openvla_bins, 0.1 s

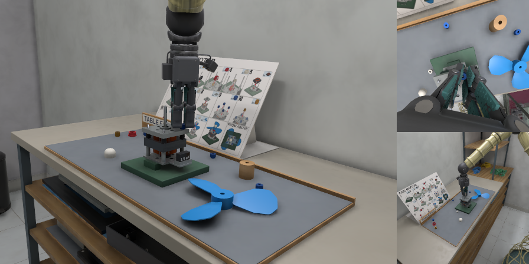R -37 -30 840, -3 97 25, 21 26 -94, 10. Camera 326, 3 -97 -26

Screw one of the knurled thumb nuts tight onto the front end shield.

128 128 128 128 128 128 18
